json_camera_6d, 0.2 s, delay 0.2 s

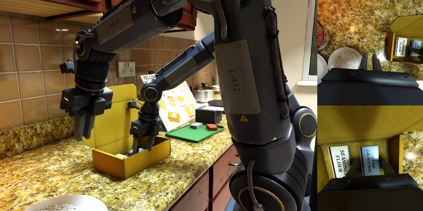R -57 160 863, -17 93 33, 62 -16 77, 63. L -188 72 608, -25 89 39, 63 -16 76, 13. Base. Camera 341, -2 -98 -19
{"right": {"position": [-0.057, 0.160, 0.863], "rotation": [-0.770, -0.329, 0.546, 0.616, -0.161, 0.771], "gripper": 0.063}, "left": {"position": [-0.188, 0.072, 0.608], "rotation": [-0.740, -0.431, 0.516, 0.625, -0.159, 0.764], "gripper": 0.013}, "base": [0.000, 0.000, 0.000]}

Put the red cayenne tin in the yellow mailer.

{"right": {"position": [-0.039, 0.088, 0.847], "rotation": [-0.768, -0.330, 0.549, 0.619, -0.161, 0.769], "gripper": 0.063}, "left": {"position": [-0.188, 0.072, 0.608], "rotation": [-0.740, -0.431, 0.516, 0.625, -0.158, 0.764], "gripper": 0.013}, "base": [0.000, 0.000, 0.000]}
